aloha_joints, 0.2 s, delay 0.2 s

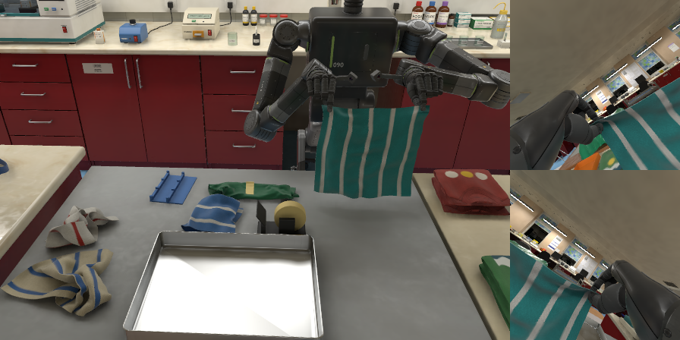R joints 32 17 -31 131 158 69 -143, 528 -121 1087, 83 0 -56, 56 0 83, 0, tips 15 42 123, 17 55 124, 6 45 63, -10 43 56, -22 42 51. L joints 69 42 -72 132 -15 -85 78, 522 120 1092, 83 -1 -56, -56 0 -83, 0, tips 17 -40 124, 17 -54 124, 7 -45 63, -10 -43 56, -22 -42 51. Torso joints 276. Base. Camera 1579 -262 1520, -86 -4 -51, -5 100 0
[1.196, 0.738, -1.260, 2.311, -0.263, -1.484, 1.359, 0.00, 0.017, -0.040, 0.124, 0.017, -0.054, 0.124, 0.007, -0.045, 0.063, -0.010, -0.043, 0.056, -0.022, -0.042, 0.051, 0.562, 0.290, -0.535, 2.288, 2.758, 1.209, -2.502, 0.00, 0.015, 0.042, 0.123, 0.017, 0.055, 0.124, 0.006, 0.045, 0.063, -0.010, 0.043, 0.056, -0.022, 0.042, 0.051, 0.276, 0.000, 0.000, 0.000]

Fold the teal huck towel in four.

[1.184, 0.746, -1.263, 2.308, -0.264, -1.475, 1.363, 0.00, 0.017, -0.051, 0.120, 0.018, -0.044, 0.121, 0.007, -0.045, 0.063, -0.010, -0.042, 0.056, -0.021, -0.042, 0.051, 0.550, 0.288, -0.542, 2.280, 2.750, 1.204, -2.493, 0.00, 0.016, 0.051, 0.119, 0.018, 0.045, 0.121, 0.006, 0.045, 0.063, -0.010, 0.043, 0.056, -0.021, 0.041, 0.051, 0.276, 0.000, 0.000, 0.000]
